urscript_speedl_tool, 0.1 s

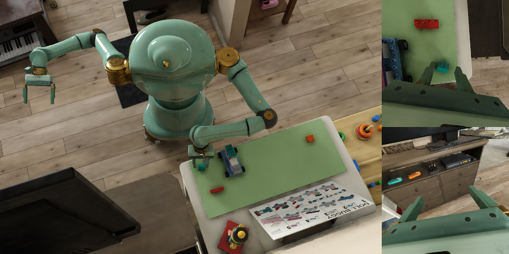R -723 1480 682, -2 36 -93, -99 -10 -1, 110. L 33 1569 398, 2 92 -38, -100 1 -2, 48. Base. Camera 1635, -1 94 35, 100 1 0

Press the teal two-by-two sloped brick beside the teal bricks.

speedl(in_tool([0.000, 0.000, 0.000, 0.00, 0.00, 0.00]), a=5) # right
rq_move(0) # right
speedl(in_tool([-0.041, -0.013, 0.091, -0.02, 0.00, 0.05]), a=5) # left
rq_move(144) # left
set_base([0.000, 0.000, 0.00])
